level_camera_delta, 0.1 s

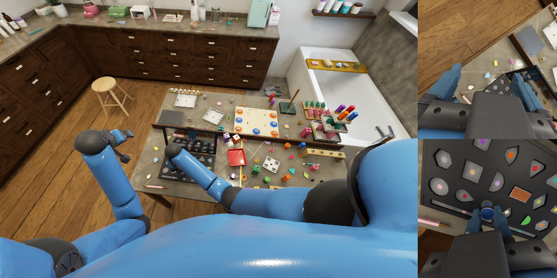R -154 809 309, 0 100 0, 90 0 44, 25. L -383 558 342, -21 83 52, 81 -15 56, 94. Base. Camera 864, 0 84 54, 100 0 0

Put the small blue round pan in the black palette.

R500519499500500500495 L500500500 B500500500
